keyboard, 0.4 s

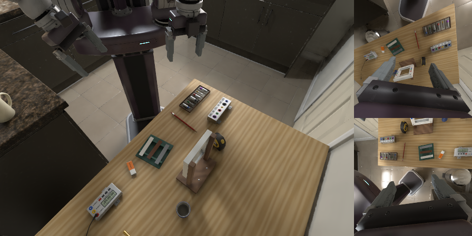R -263 345 462, 42 91 0, -40 18 -90, 94. L 23 344 493, -5 100 -6, 93 6 36, 88. Camera 1541, 0 82 57, 100 0 0

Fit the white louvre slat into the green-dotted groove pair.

L> a25 f51 s21 k5 q20 j6 x7
